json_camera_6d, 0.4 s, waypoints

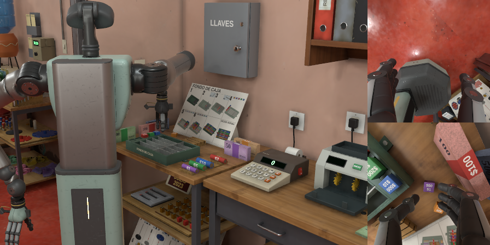R -115 27 2393, 0 97 25, -11 -25 96, 39, tips 0 -29 145, 23 27 146, 0 27 147, -23 27 147. L -724 506 1983, 0 96 26, 23 -26 94, 126, tips 0 76 145, 23 -74 147, 0 -74 147, -23 -74 147. Base. Camera 1518, 0 -96 -26
{"right": {"position": [-0.115, 0.027, 2.393], "rotation": [-0.994, 0.029, -0.108, -0.112, -0.250, 0.962], "gripper": 0.039, "thumb": [0.000, -0.029, 0.145], "index": [0.023, 0.027, 0.146], "middle": [0.000, 0.027, 0.147], "ring": [-0.023, 0.027, 0.147]}, "left": {"position": [-0.724, 0.506, 1.983], "rotation": [-0.973, -0.062, 0.224, 0.233, -0.256, 0.938], "gripper": 0.126, "thumb": [0.000, 0.076, 0.145], "index": [0.023, -0.074, 0.147], "middle": [0.000, -0.074, 0.147], "ring": [-0.023, -0.074, 0.147]}, "base": [0.000, 0.000, 0.000]}

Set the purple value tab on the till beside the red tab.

{"right": {"position": [-0.116, 0.064, 2.405], "rotation": [-0.998, 0.015, -0.054, -0.056, -0.259, 0.964], "gripper": 0.039, "thumb": [0.000, -0.029, 0.145], "index": [0.023, 0.028, 0.146], "middle": [0.000, 0.027, 0.147], "ring": [-0.023, 0.027, 0.147]}, "left": {"position": [-0.724, 0.506, 1.982], "rotation": [-0.973, -0.061, 0.225, 0.233, -0.256, 0.938], "gripper": 0.126, "thumb": [0.000, 0.076, 0.145], "index": [0.023, -0.074, 0.147], "middle": [0.000, -0.074, 0.147], "ring": [-0.023, -0.074, 0.147]}, "base": [0.000, 0.000, 0.000]}
